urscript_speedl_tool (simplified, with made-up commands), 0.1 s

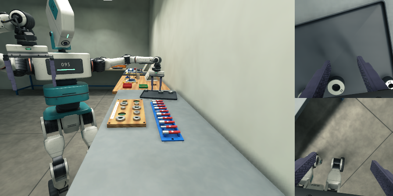R -484 141 631, 0 100 0, -81 0 -58, 128. L 86 307 1314, -1 100 -1, -97 0 25, 62. Base. Camera 367, 1 29 96, 100 -2 0

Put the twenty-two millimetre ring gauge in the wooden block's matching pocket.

right: speedl(in_tool([0.000, 0.000, 0.000, 0.00, 0.00, 0.00]), a=5)
right: rq_move(0)
left: speedl(in_tool([-0.224, -0.087, 0.011, 0.00, 0.00, 0.00]), a=5)
left: rq_move(132)
set_base([0.000, 0.000, 0.00])
